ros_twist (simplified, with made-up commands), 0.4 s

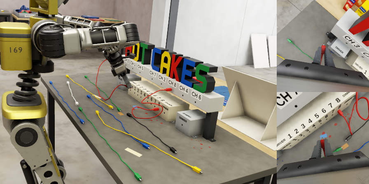R 460 71 117, 48 -16 -86, -32 -95 1, 12. L 465 443 179, 42 28 -86, 55 -83 0, 12. Base. Camera -96 -1274 557, 39 87 -31, 92 -39 8

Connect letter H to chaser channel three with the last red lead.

right_twist: {linear: {x: 0.020, y: 0.063, z: -0.082}, angular: {x: 0.01, y: 0.01, z: 0.65}}
right_gripper: {position: 0.006}
left_twist: {linear: {x: 0.032, y: -0.096, z: -0.018}, angular: {x: 0.00, y: 0.00, z: -0.74}}
left_gripper: {position: 0.000}
cmd_vel: {linear: {x: 0.000, y: 0.000}, angular: {z: 0.000}}
